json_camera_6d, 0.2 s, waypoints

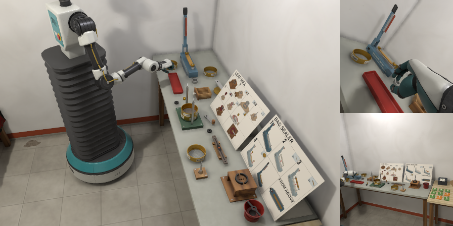R -4 -306 2047, 36 44 82, 63 -77 14, 18, tips 15 30 124, 24 63 125, 6 63 125, -10 40 66, -21 40 59. Base. Camera 1215, 0 -76 -65
{"arm": {"position": [-0.004, -0.306, 2.047], "rotation": [-0.694, -0.462, 0.552, 0.625, -0.767, 0.144], "gripper": 0.018, "thumb": [0.015, 0.030, 0.124], "index": [0.024, 0.063, 0.125], "middle": [0.006, 0.063, 0.125], "ring": [-0.010, 0.040, 0.066], "little": [-0.021, 0.040, 0.059]}, "base": [0.000, 0.000, 0.000]}

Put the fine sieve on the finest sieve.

{"arm": {"position": [-0.004, -0.306, 2.046], "rotation": [-0.694, -0.463, 0.551, 0.625, -0.768, 0.142], "gripper": 0.018, "thumb": [0.015, 0.029, 0.124], "index": [0.024, 0.063, 0.125], "middle": [0.006, 0.064, 0.125], "ring": [-0.010, 0.040, 0.066], "little": [-0.021, 0.040, 0.058]}, "base": [-0.004, 0.015, 0.090]}
